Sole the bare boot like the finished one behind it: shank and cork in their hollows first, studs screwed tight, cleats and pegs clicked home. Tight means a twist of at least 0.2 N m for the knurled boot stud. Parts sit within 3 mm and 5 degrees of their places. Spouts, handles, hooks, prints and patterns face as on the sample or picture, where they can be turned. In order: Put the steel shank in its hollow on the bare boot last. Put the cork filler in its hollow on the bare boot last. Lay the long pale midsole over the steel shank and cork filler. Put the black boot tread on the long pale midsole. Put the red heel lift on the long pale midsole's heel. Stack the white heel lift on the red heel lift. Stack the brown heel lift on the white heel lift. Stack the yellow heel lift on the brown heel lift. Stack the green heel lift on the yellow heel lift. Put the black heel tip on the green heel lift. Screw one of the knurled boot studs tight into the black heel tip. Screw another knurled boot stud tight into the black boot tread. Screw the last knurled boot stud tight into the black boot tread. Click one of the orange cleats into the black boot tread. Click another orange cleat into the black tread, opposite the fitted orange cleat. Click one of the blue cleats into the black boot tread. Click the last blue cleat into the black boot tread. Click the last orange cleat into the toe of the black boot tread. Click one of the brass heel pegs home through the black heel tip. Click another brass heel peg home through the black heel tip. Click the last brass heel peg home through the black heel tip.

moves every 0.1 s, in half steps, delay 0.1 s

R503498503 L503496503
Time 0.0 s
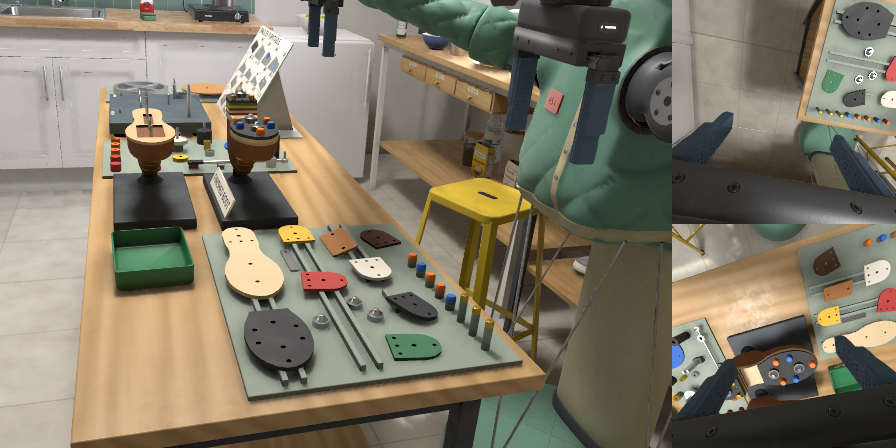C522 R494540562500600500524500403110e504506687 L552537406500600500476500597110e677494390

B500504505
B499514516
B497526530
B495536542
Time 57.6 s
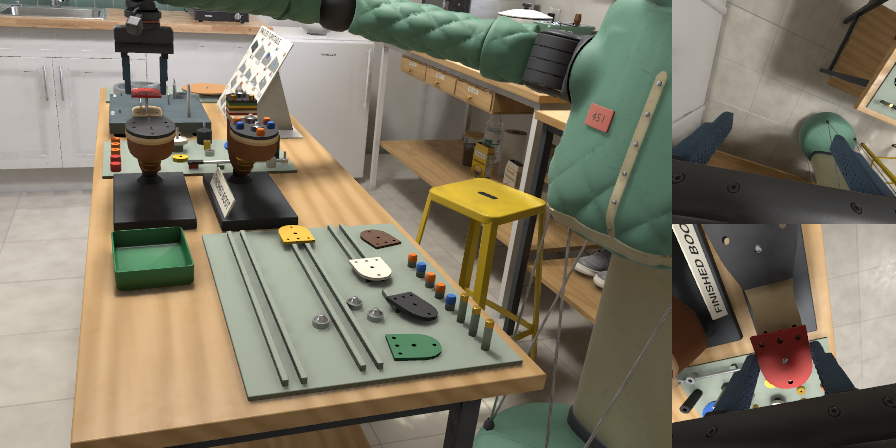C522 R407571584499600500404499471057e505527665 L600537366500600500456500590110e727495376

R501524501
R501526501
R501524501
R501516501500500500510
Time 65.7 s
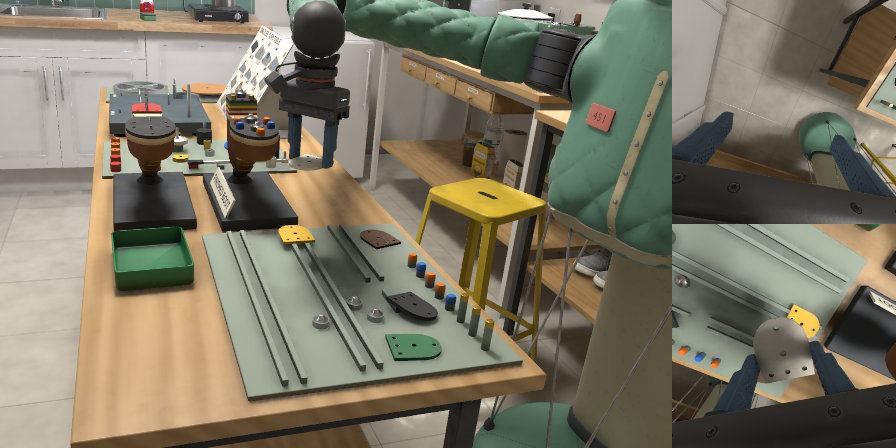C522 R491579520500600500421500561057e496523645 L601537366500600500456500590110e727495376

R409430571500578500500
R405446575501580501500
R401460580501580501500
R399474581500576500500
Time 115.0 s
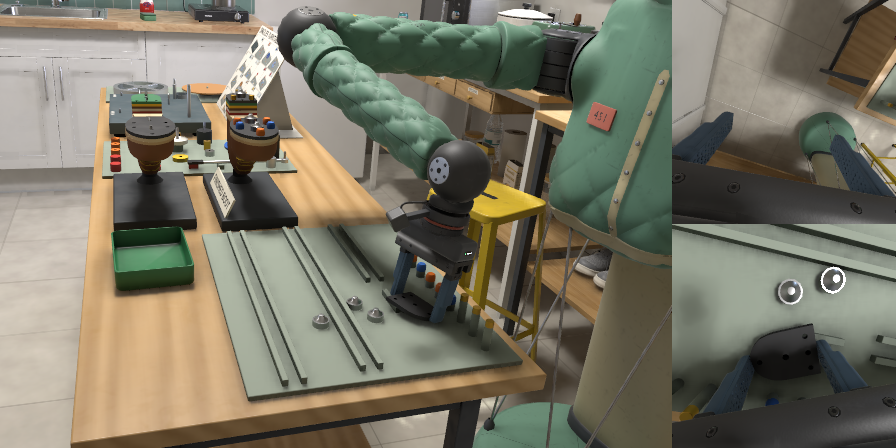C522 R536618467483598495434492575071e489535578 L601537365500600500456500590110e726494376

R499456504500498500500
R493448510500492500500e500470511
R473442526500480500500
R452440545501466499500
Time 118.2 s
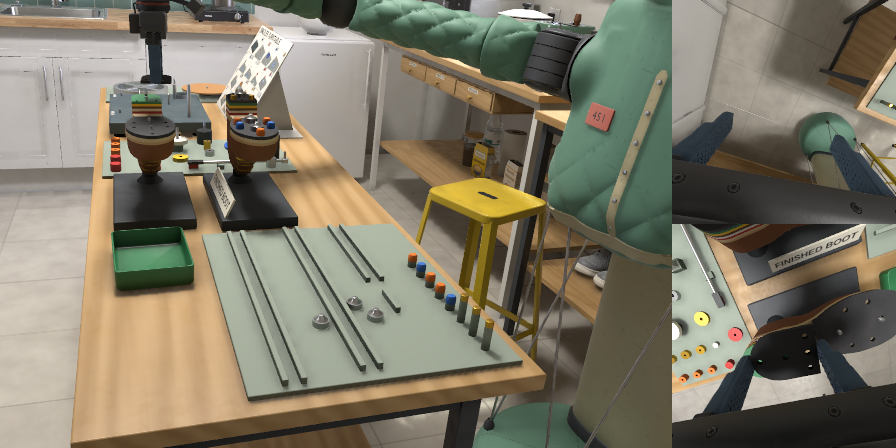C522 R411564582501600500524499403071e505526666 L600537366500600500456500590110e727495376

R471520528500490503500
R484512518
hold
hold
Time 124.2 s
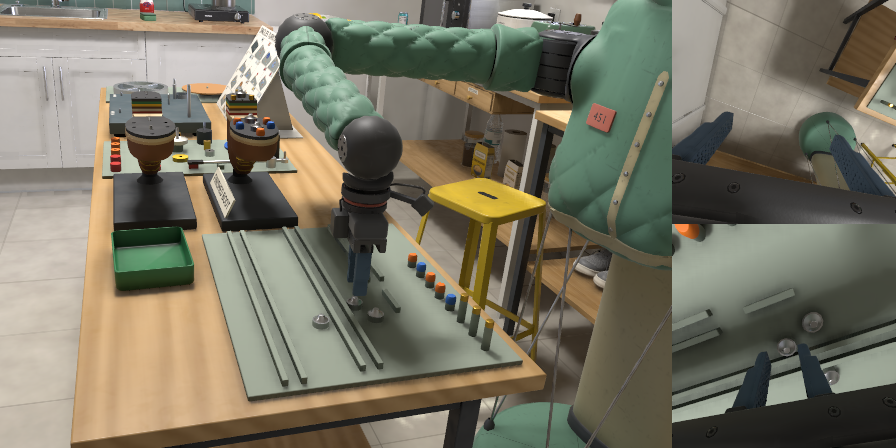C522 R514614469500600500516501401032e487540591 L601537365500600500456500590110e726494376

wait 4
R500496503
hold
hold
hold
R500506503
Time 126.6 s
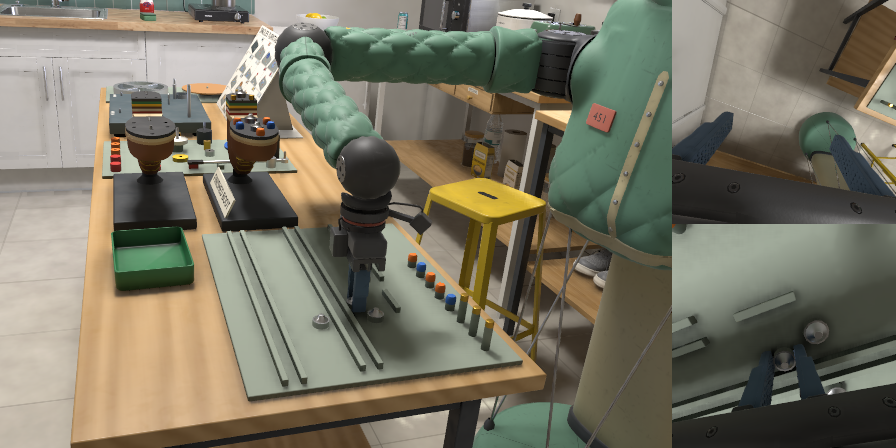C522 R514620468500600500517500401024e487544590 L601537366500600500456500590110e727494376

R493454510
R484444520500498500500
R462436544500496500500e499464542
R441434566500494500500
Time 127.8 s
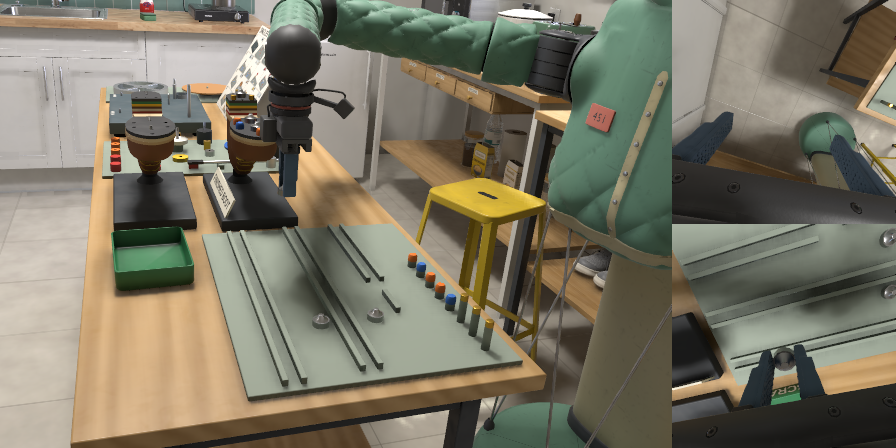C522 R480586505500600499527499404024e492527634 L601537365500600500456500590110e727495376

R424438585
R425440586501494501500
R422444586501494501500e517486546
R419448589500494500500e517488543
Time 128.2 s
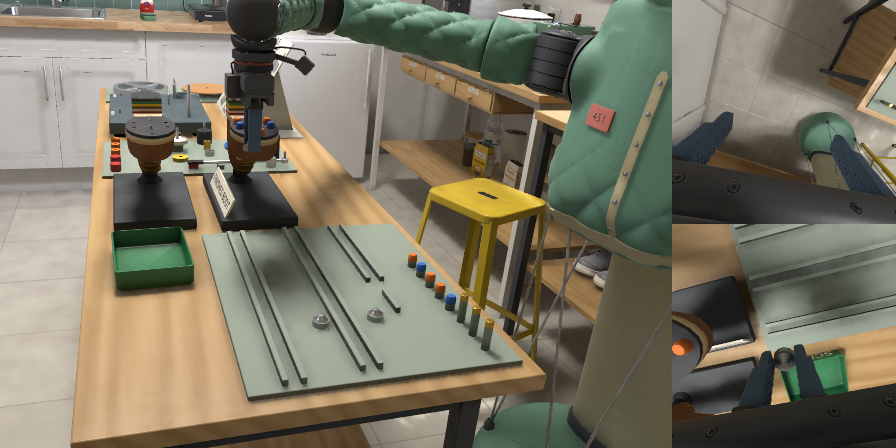C522 R466575521500600500530500405024e495526644 L601537366500600500456500590110e727495376

R417454595500494500500e517494543
R417462595500494500500e514500535
R415470596501494501500e514502532
R417478595501494501500e512506528
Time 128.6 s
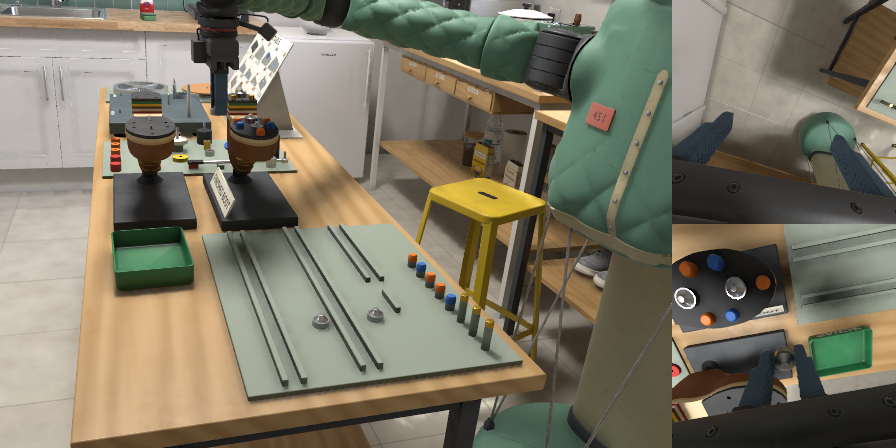C522 R447565542501600500535499406024e501524658 L601537366500600500456500590110e727495376

R415480593501494501500e509504520
R413480596500494500500e509504520
R417482595499494501500e506502514
R417486595500494503500e502500504
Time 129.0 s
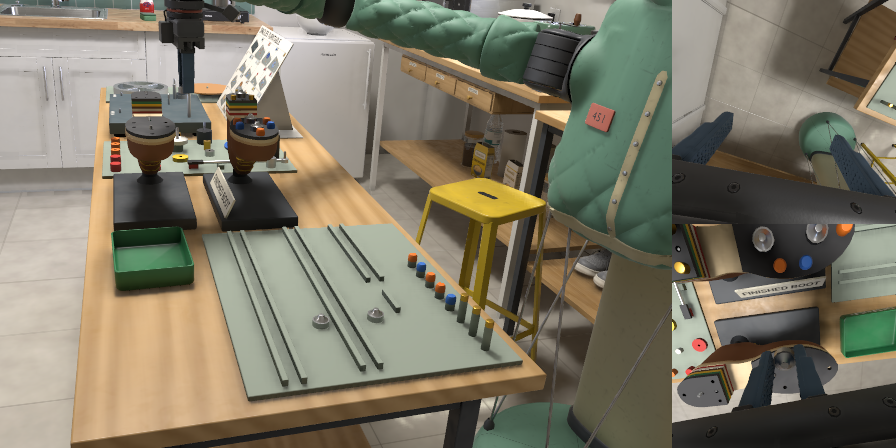C522 R431562560501600500539499408024e503524662 L601537366500600500456500590110e727495376

R420500592501494501500
R426514582
R443526564501496501500
R456530550
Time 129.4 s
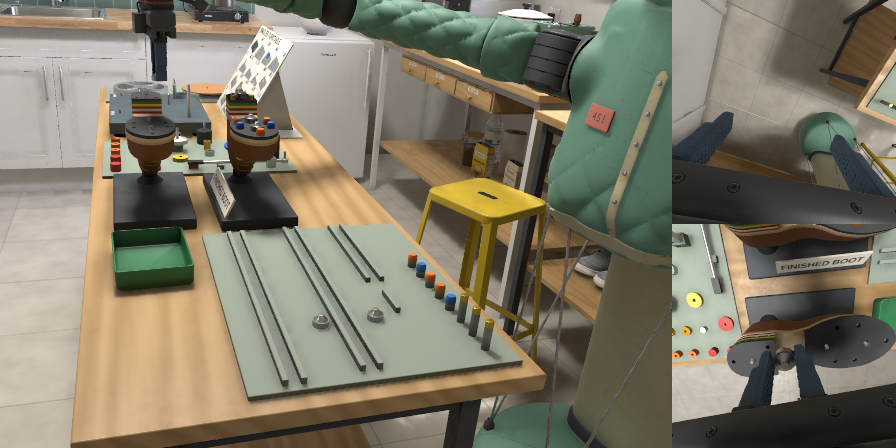C522 R412562580501600500542500409024e505526665 L601537366500600500456500590110e727495376

R473524532
R485514519
R495504509
hold
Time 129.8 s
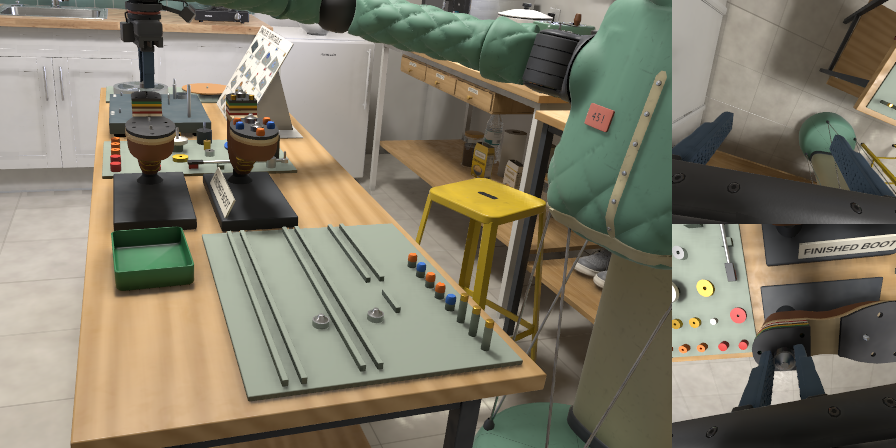C522 R407567586500600500543500410024e505528666 L600537366500600500456500590110e727495376

hold
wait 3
R504496501
hold
hold
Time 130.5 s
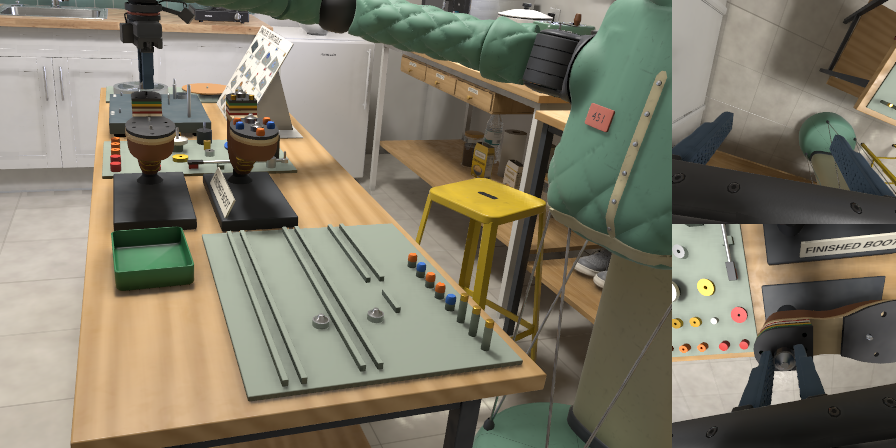C522 R407567586500600500543500410024e505528666 L600537366500600500456500590110e727495376

hold
R501504501
R501510501
R501512501
R501510501
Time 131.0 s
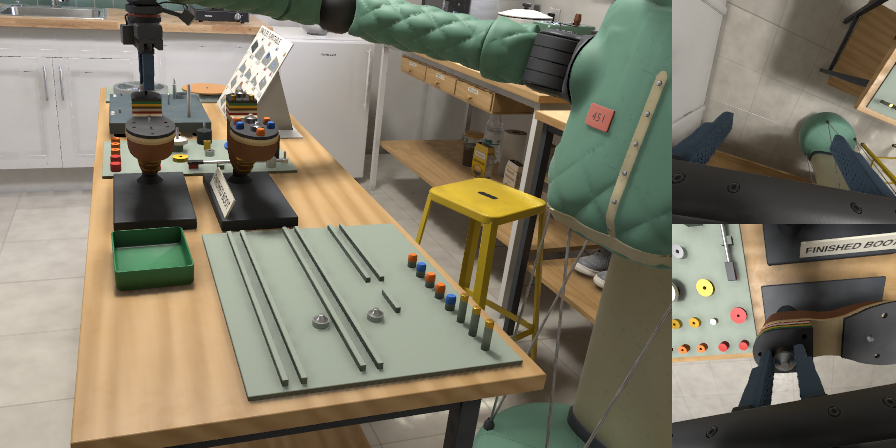C522 R407569586500600500543500410024e505529666 L600537366500600500456500590110e727495376

hold
hold
hold
R503500500499536499500
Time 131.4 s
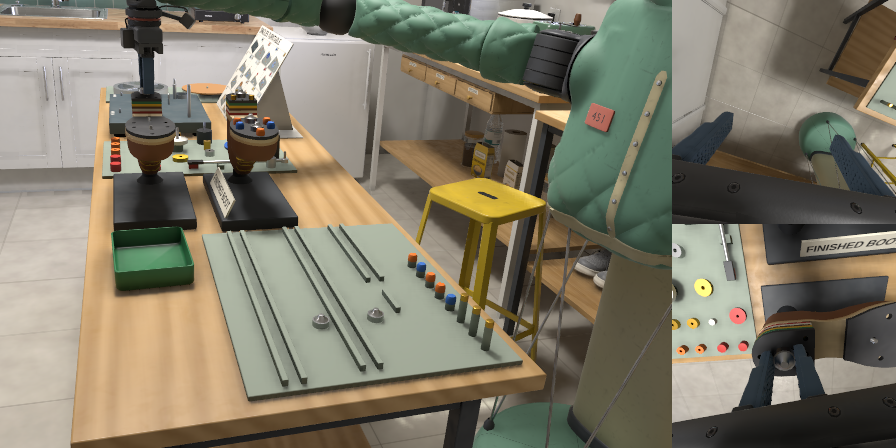C522 R407570586500600500543500410023e505529666 L600537366500600500456500590110e727495376

R503500500499572499500e493498488
R501500499500596500500
R501500499500606500500
R501500499499612501500e494496486
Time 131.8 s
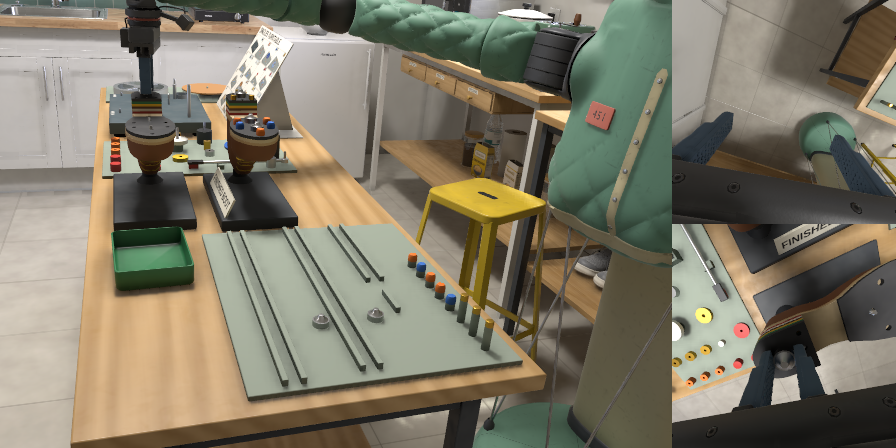C522 R407570586500600500492500400023e504528666 L601537366500600500456500590110e727494376

R501500499499612501500
R501500499500612500500
R501498499499612499500
R501498499499612499500
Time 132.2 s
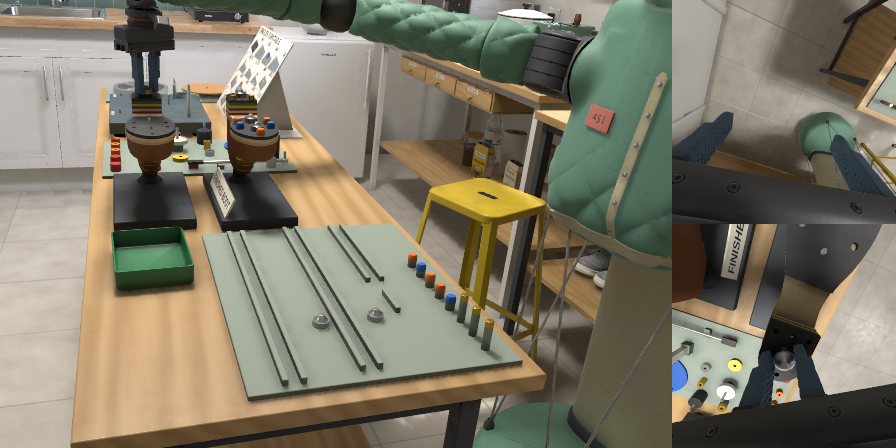C522 R407570585500600500429500430023e505527666 L601537366500600500456500590110e727495376

R500498500499612499500e492494485
R500498500500610500500
R500498500500610500500
R499498501500610500500
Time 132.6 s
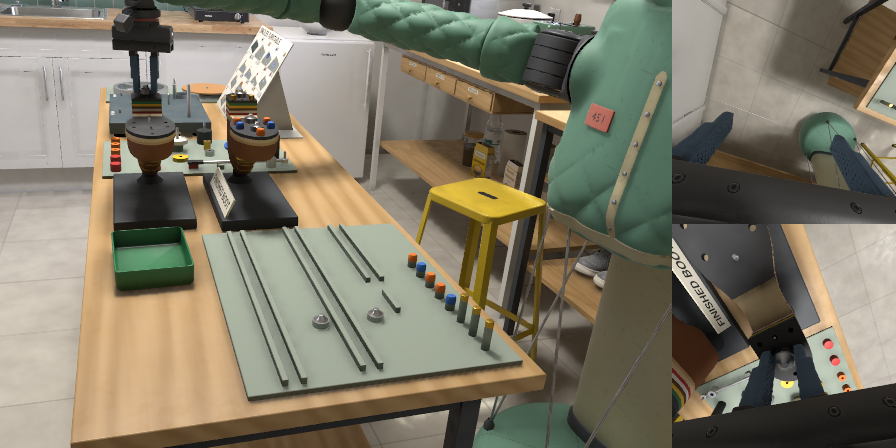C522 R406570585500600500400500504023e504526665 L601537366500600500456500590110e727495376

R500498503500612500500
R500498503500612500500e494494486
R502498504500612500500
R503498503500614500500
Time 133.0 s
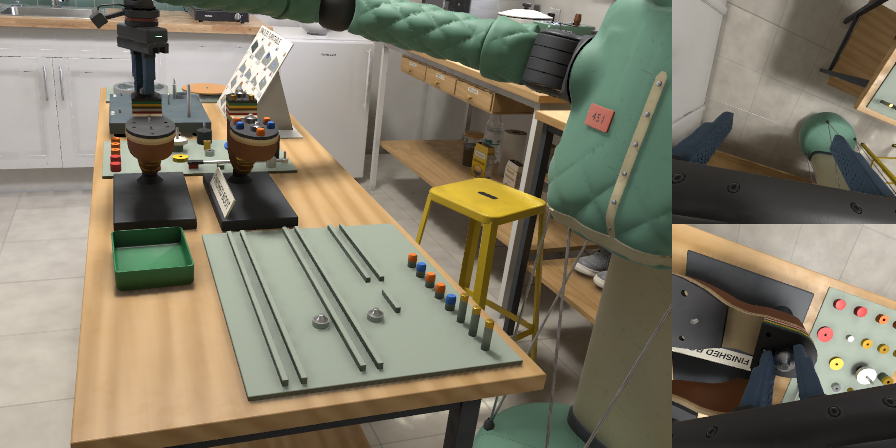C522 R406570585500600500433500574022e504526665 L600537366500600500456500590110e727495376

R503498503500614500500
R503498503500612500500
R506498503499610499500e494494489
R506498503499612499500
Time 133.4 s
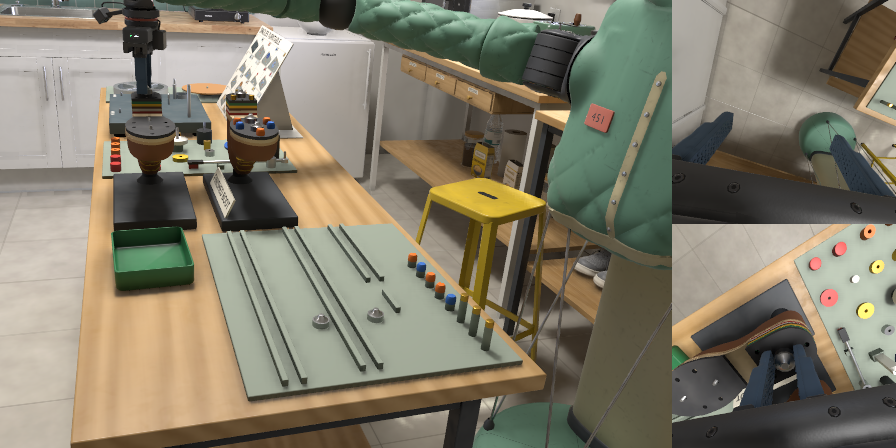C522 R406570586500600500518500598022e505525665 L600537366500600500456500590110e727495376

R506498503500612500500
R504498501500612500500
R506498500499612499500
R506498500499612499500e493498488
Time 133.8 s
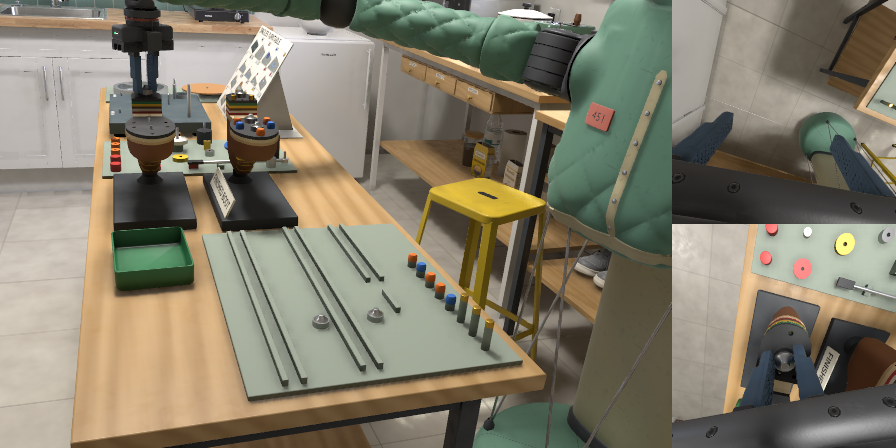C522 R406570586500600500584500554022e505525666 L600537366500600500456500590110e727495376

R506498500499612499500
R504498498499610499500
R504498498499602499500e494496486
R504498498500592500511
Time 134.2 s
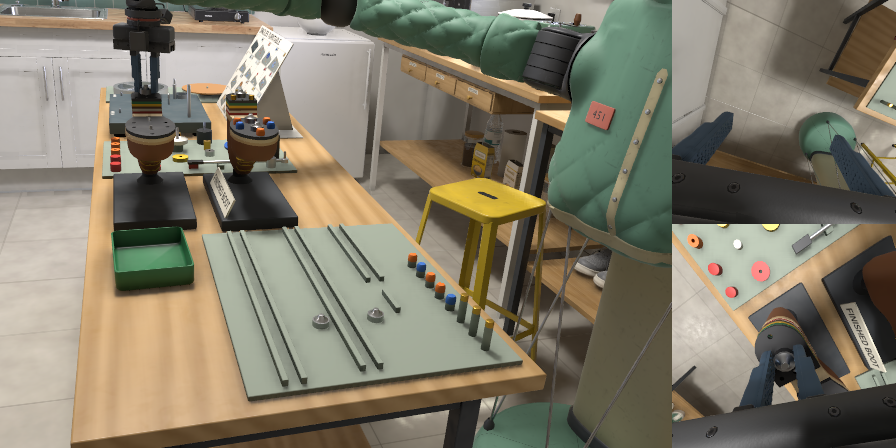C522 R407570587500600500597500478022e505524666 L601537366500600500456500590110e727495376

R503498497500562500500
R501496499500526500500
hold
hold
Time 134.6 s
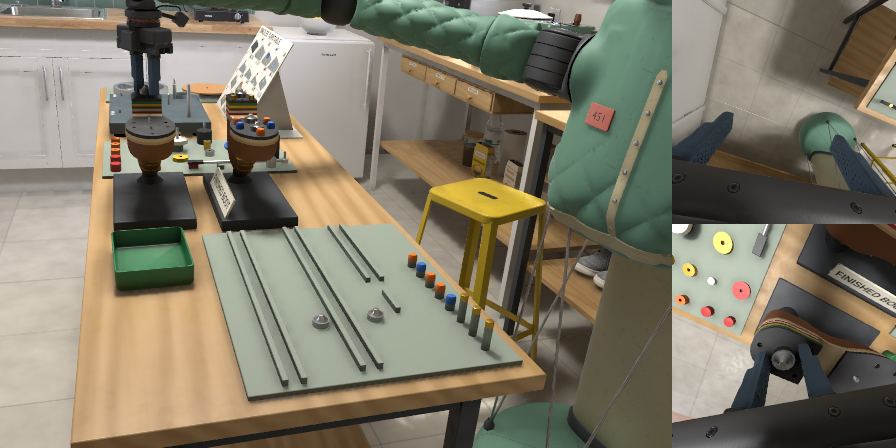C522 R407570586500600500583500444033e505523666 L600537366500600500456500590110e727495376

R503496503497500500500
hold
R501498501500500500500
R501498501
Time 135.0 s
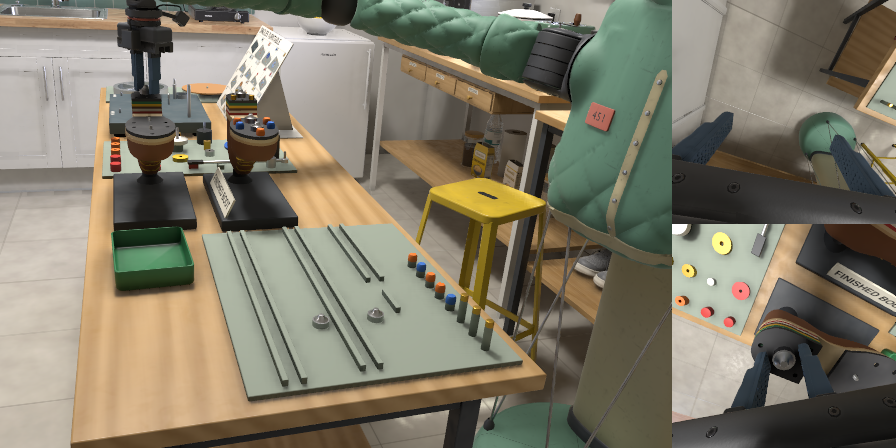C522 R407570586500600499583500444033e505523666 L601537366500600500456500590110e727495376

R501498501500498500500
R501498501500472500500
R501498499500440500500
R500498497500412500500
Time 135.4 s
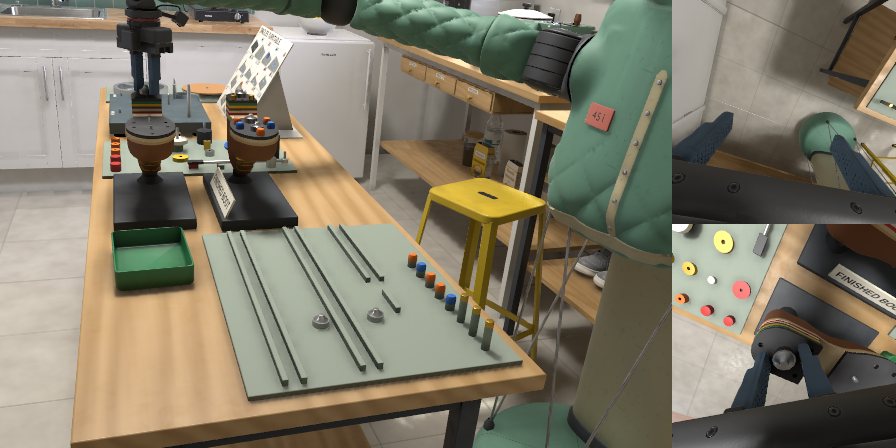C522 R407570586500600500590500456033e505524666 L600537366500600500456500590110e727495376

R500498500500396500500e492502485
R501496501499390501500
R501496501499388501500
R501498501500386500500
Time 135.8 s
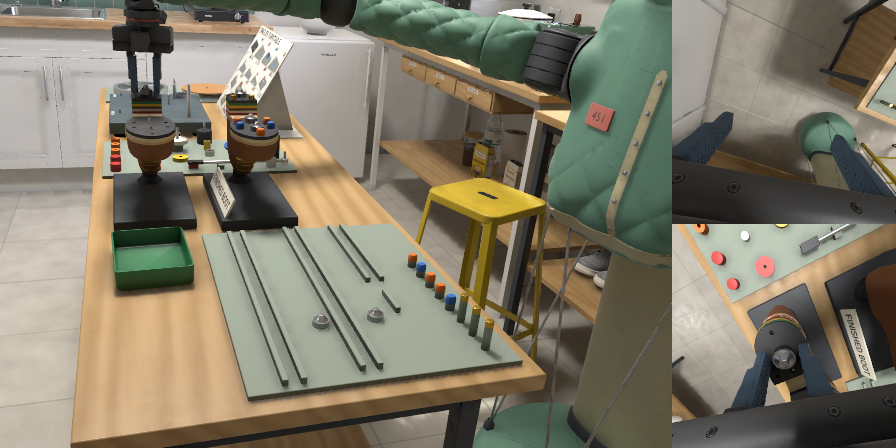C522 R406570586500600499596500528033e505524666 L600537366500600500456500590110e727495376

R501498501501386501500e493504488
R501498501500388500500
R501496501500388500500
R501498501499386501500
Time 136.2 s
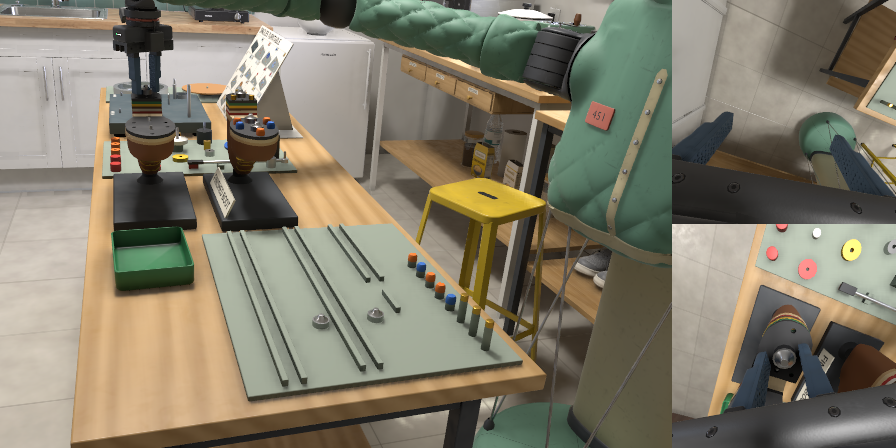C522 R406570586500600500555500584033e505525666 L600537366500600500456500590110e727494376

R501496501499386501500e494504489
R503498503500388500500
R504498501500390500500
R501498501500388500500e494502486
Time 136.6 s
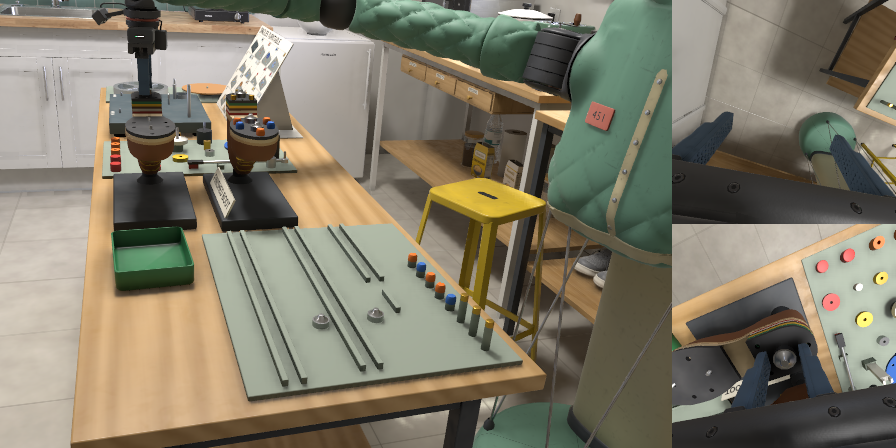C522 R406570586500600500475500597033e505526666 L601537366500600500456500590110e727495376

R501498501500388500500
R501496501499388501500
R501496501499390501500
R503498503500388500500e493504488
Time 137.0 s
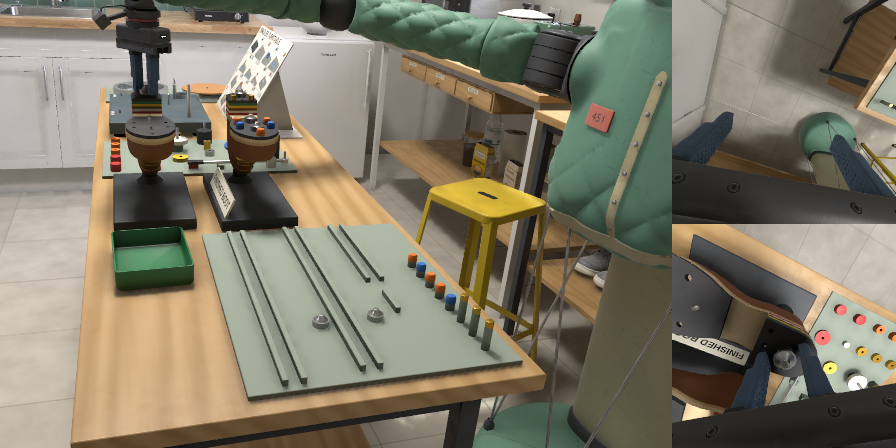C522 R406570585500600500413500549033e505527666 L600537366500600500456500590110e727495376

R501498501500388500500
R501496501500388500500
R501498501500386500500
R501496501499388501500e494502489
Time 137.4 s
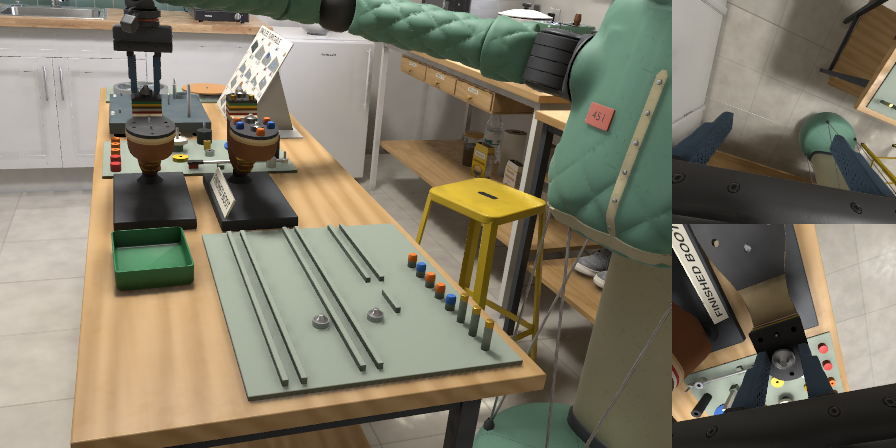C522 R406570586500600500408500460033e504528665 L601537366500600500456500590110e727495376

R501498501499390501500
R503496503500386500500
R504498501500388500500
R501498501500396500500e494498486
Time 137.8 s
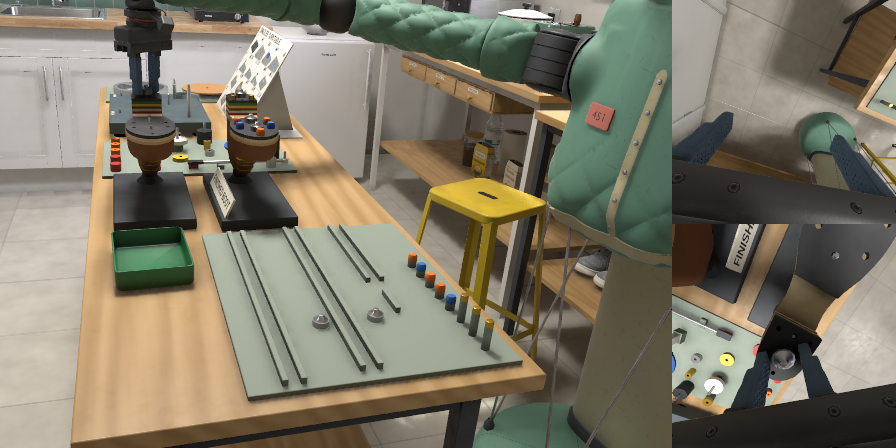C522 R407570586500600500456500410033e504528666 L601537366500600500456500590110e727495376

R501498501501410501480
R501496501500442500500
hold
R501498501500496500500
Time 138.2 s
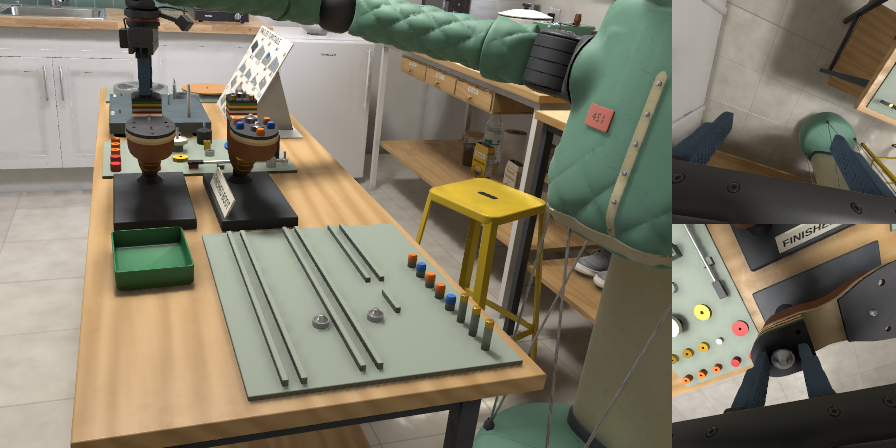C522 R407570585500600500517500402028e505528666 L600537366500600500456500590110e727495376

hold
hold
R501498501499534501500
R501498501499570501500
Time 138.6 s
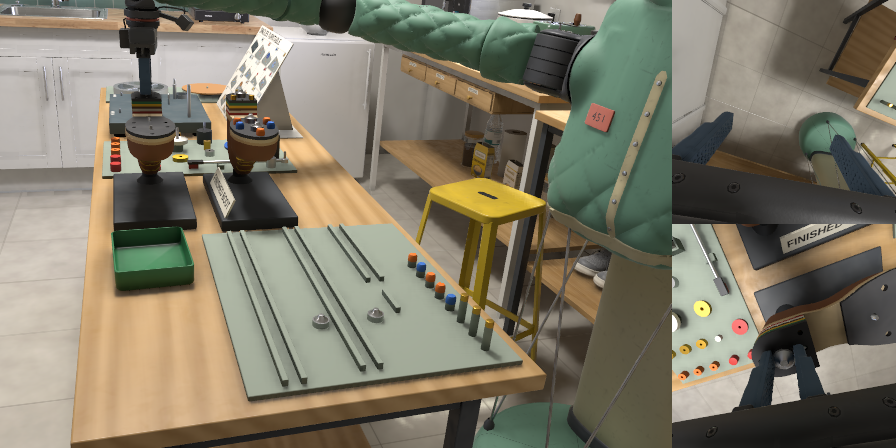C522 R407570586500600500511500401023e505528666 L600537366500600500456500590110e727495376

R501498501500596500500
R501498501500606500500
R501498499500612500500e494494486
R503498500500612500500
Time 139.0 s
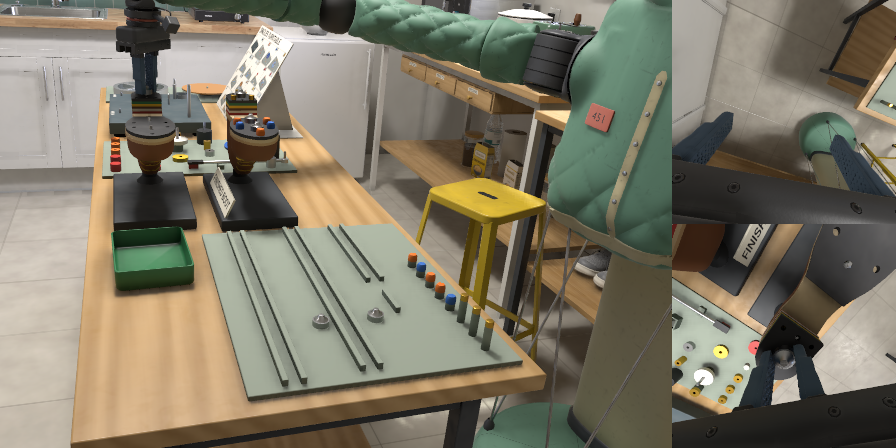C522 R407570586500600500441500419023e504528666 L600537366500600500456500590110e727495376

R501498501500614500500
R501498501500614500500
R501498501499610501500
R501498501499614501500e494496489
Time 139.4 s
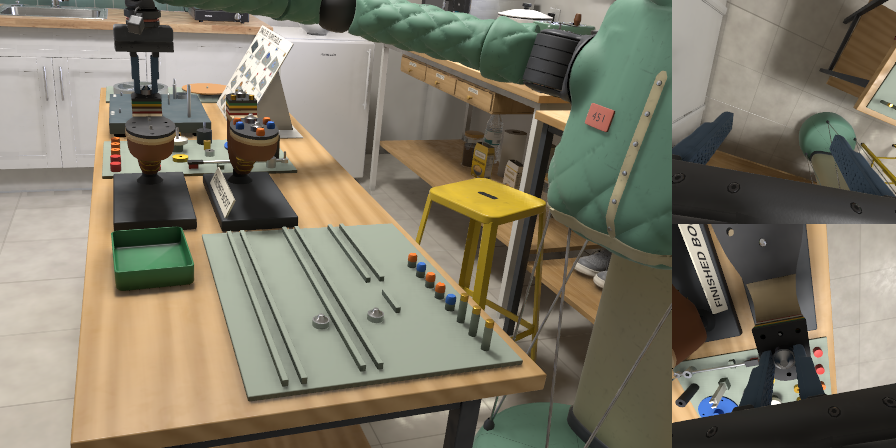C522 R406570586500600500403500477023e504527665 L600537366500600500456500590110e727495376

R501498501500614500500
R503498500500614500500
R503498500500614500500
R503498500500612500500e495494487
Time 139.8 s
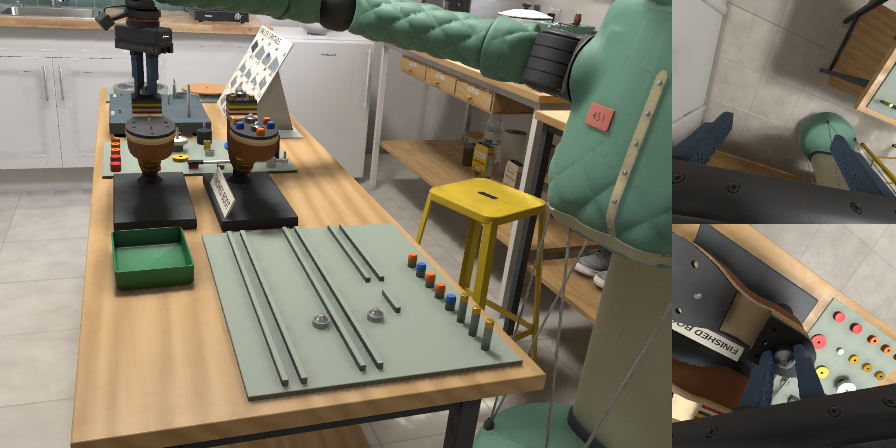C522 R406570586500600500423500564023e505527666 L600537366500600500456500590110e727495376

R503498500500610500500
R503498500500614500500
R503498500500612500500
R503498500500612500500
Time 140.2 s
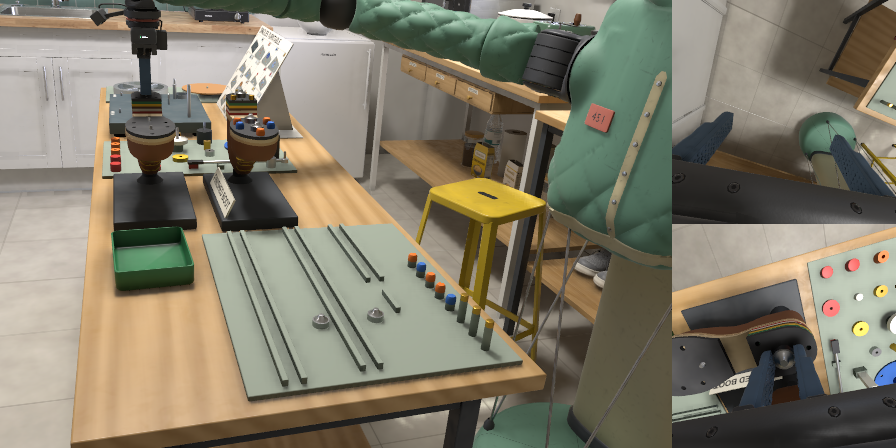C522 R406570586500600500483500599023e505526666 L600537366500600500456500590110e727495376

R503498500500614500500e495492487
R503498500500612500500
R503498500500612500500
R503498500500610500500
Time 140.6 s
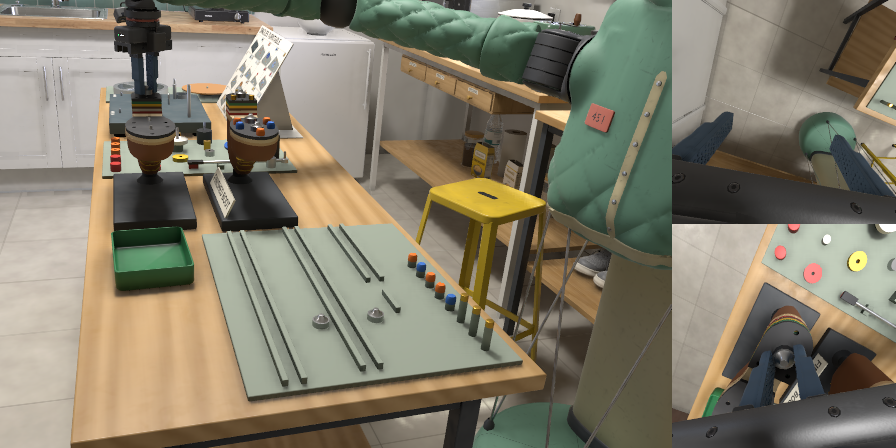C522 R406570586500600500560500580023e505524665 L601537366500600500456500590110e727495376

R501498501499612501500
R503498500499614501500e494496489
R501498501499612499500
R503498500499610499500
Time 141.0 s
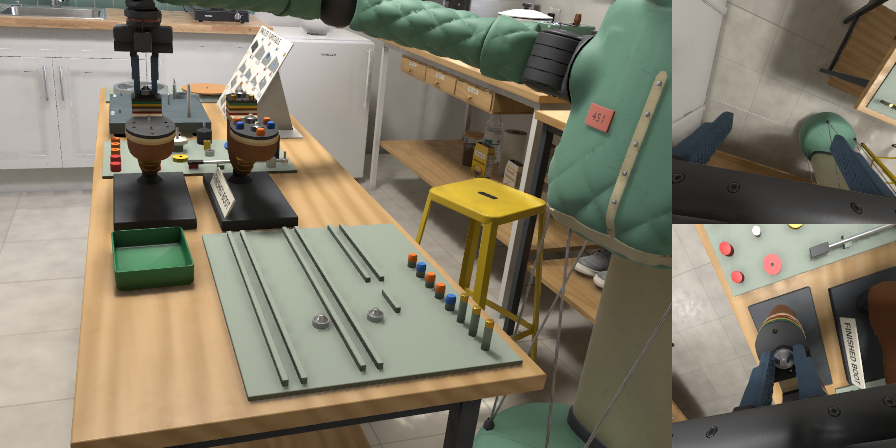C522 R406570586500600500599500512022e505524666 L600537366500600500456500590110e727495376

R503498500500602500500
R503498500500586500511
R503498500500552500500e494492486
hold
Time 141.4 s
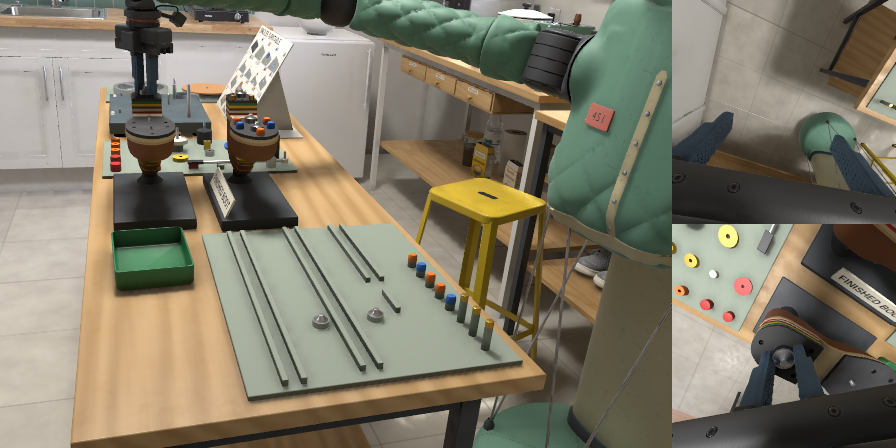C522 R406570586500600500585500447022e505524666 L600537366500600500456500590110e727495376

hold
hold
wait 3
R502496504
hold
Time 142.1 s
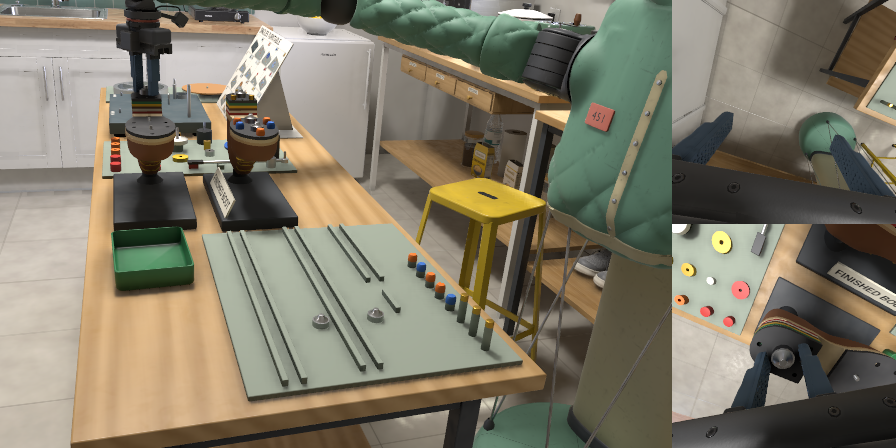C522 R407571585500600500583500444033e505523665 L600537366500600500456500590110e727495376

hold
hold
R501498501500466500500
R501498501500430500500
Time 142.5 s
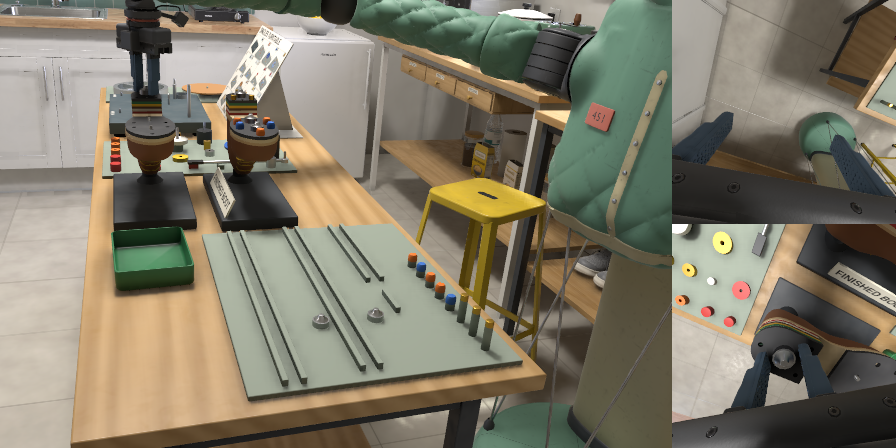C522 R406570586500600500587500451033e505523666 L600537366500600500456500590110e727495376

R501498501500406500500
R501496501499394501500
R503496503499388501500
R503498503500388500500e494504489
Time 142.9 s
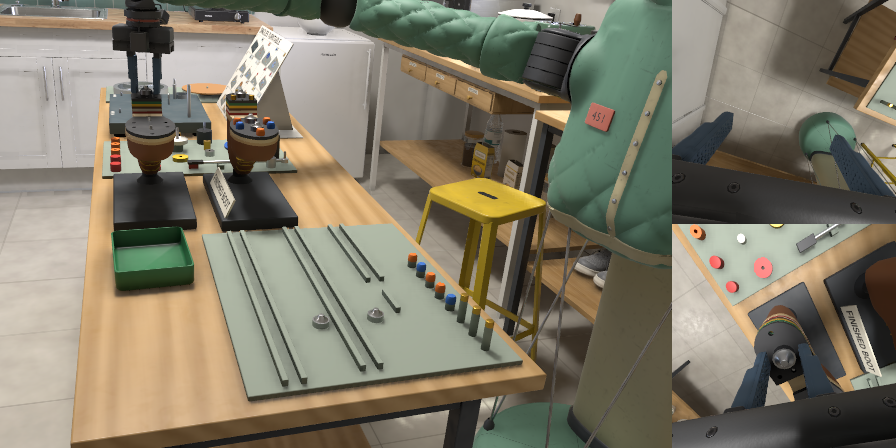C522 R406570586500600500597500523033e505525666 L600537366500600500456500590110e727495376

R501498501500388500500
R500498500500388500500
R501498501500388500500
R501498501500388500500e494500486
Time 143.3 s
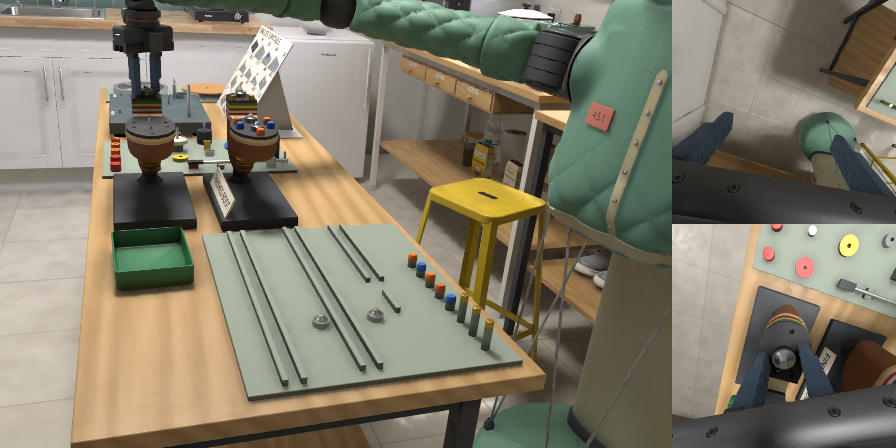C522 R406571586500600500559500581033e505525666 L601537366500600500456500590110e727495376

R503496503499388501500
R503494503499388501500
R503498503500388500500
R501498501501388501500
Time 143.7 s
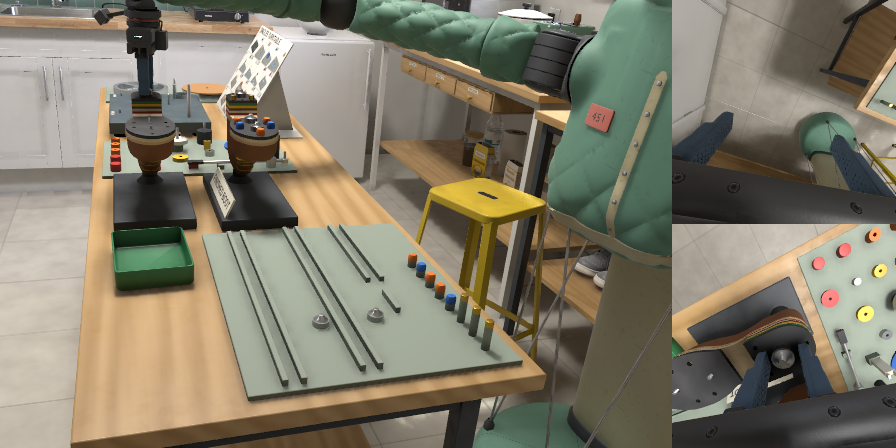C522 R407570586500600500481500598033e505526666 L601537366500600500456500590110e727495376

R500498500499388501500e493502488
R501498501500388500500
R503496503500388500500
R504498501500388500500
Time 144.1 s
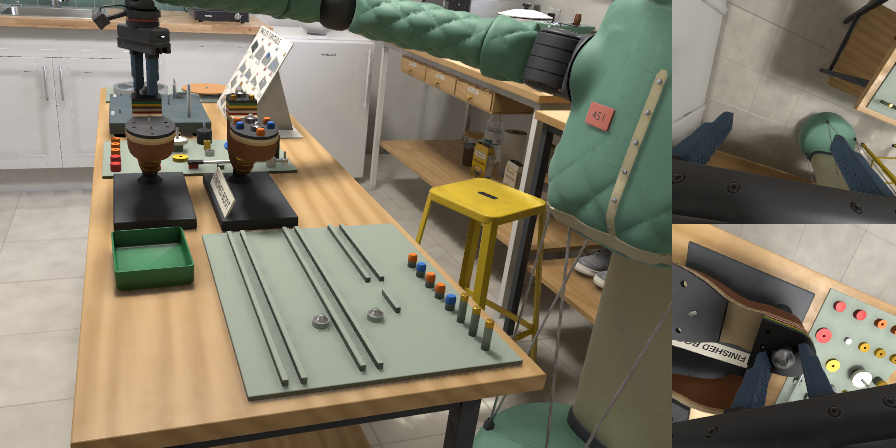C522 R406570586500600500416500554033e505526666 L600537366500600500456500590110e727495376

R501496501500388500500e494502486
R501498501500390500500
R501496501499388501500
R501496501499388501500
